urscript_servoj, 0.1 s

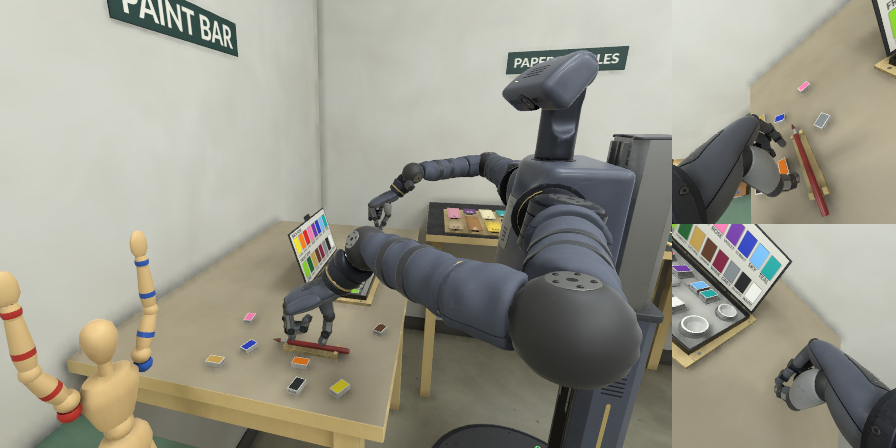R joints 104 80 -105 122 69 -52 35, 495 -312 67, 5 2 -100, 97 25 5, 0, tips 14 38 123, 18 48 125, 6 44 68, -10 41 61, -21 40 55. L joints 97 83 -103 128 53 -63 63, 475 344 45, 5 0 -100, -99 -14 -5, 27, tips 15 -18 124, 15 -76 125, 7 -43 74, -10 -40 66, -21 -39 59. Torso joints 618. Camera 226 866 433, 33 -90 -28, -94 -34 -1
servoj([1.8113, 1.4047, -1.8390, 2.1368, 1.2110, -0.9152, 0.6115]) # right
rq_move(255) # right
set_thumb([0.014, 0.038, 0.123]) # right
set_index([0.018, 0.048, 0.125]) # right
set_middle([0.006, 0.044, 0.068]) # right
set_ring([-0.010, 0.041, 0.061]) # right
set_little([-0.021, 0.040, 0.055]) # right
servoj([1.6993, 1.4482, -1.7918, 2.2395, 0.9221, -1.1037, 1.1011]) # left
rq_move(183) # left
set_thumb([0.015, -0.018, 0.124]) # left
set_index([0.015, -0.076, 0.125]) # left
set_middle([0.007, -0.043, 0.074]) # left
set_ring([-0.010, -0.040, 0.066]) # left
set_little([-0.021, -0.039, 0.059]) # left
set_torso([0.618])

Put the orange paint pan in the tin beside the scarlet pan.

servoj([1.8103, 1.4042, -1.8398, 2.1354, 1.2100, -0.9139, 0.6112]) # right
set_thumb([0.015, 0.041, 0.122]) # right
set_index([0.018, 0.051, 0.125]) # right
servoj([1.6745, 1.5027, -1.7938, 2.1921, 0.9363, -1.0276, 0.9982]) # left
rq_move(184) # left
set_thumb([0.015, -0.017, 0.124]) # left
set_little([-0.021, -0.040, 0.060]) # left
